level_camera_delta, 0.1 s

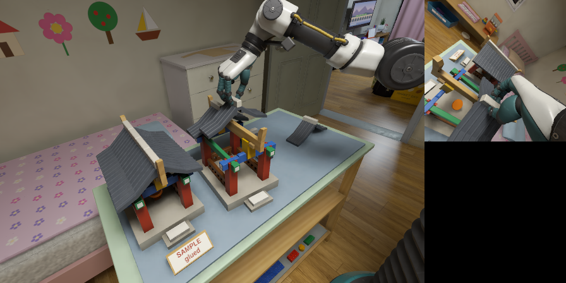R 45 242 595, -9 99 15, -88 -1 -47, 10, tips 15 32 124, 24 57 126, 5 58 125, -10 43 56, -22 42 51. Base. Camera 545, -4 55 84, 100 7 0

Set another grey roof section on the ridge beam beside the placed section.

R485514498501501501490t504525490i497486494m500490495r500500500l500500500 B500500500
